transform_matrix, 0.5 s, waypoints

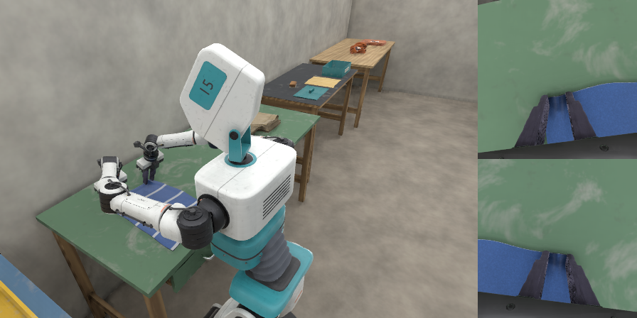R 708 -75 818, 35 0 -94, 1 -100 0, 30. L 706 138 818, 35 0 -94, 0 -100 0, 31. Base. Camera -392 631 1681, 51 -68 -52, -81 -58 -2
right matrix: 0.936 0.006 0.353 0.708 0.007 -1.000 0.001 -0.075 0.353 0.002 -0.936 0.818; gripper: 0.030
left matrix: 0.938 0.001 0.347 0.706 0.002 -1.000 -0.002 0.138 0.347 0.003 -0.938 0.818; gripper: 0.031
base: 0.000 0.000 0.000

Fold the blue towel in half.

right matrix: 0.940 0.005 0.341 0.708 0.004 -1.000 0.005 -0.070 0.341 -0.003 -0.940 0.814; gripper: 0.018
left matrix: 0.940 0.010 0.342 0.707 0.009 -1.000 0.004 0.133 0.342 0.000 -0.940 0.814; gripper: 0.016
base: 0.000 0.000 -0.001
